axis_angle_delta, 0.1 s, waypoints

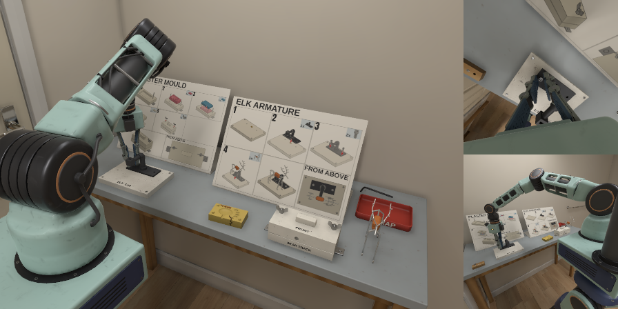R 523 365 46, -1 0 -100, 83 -55 0, 16. Camera -206 -438 636, 77 43 -48, 50 -87 2

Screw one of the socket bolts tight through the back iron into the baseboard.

position: 0.0 0.0 0.0; rotation: 0.00 0.00 -1.00 4.0; gripper: 0.0
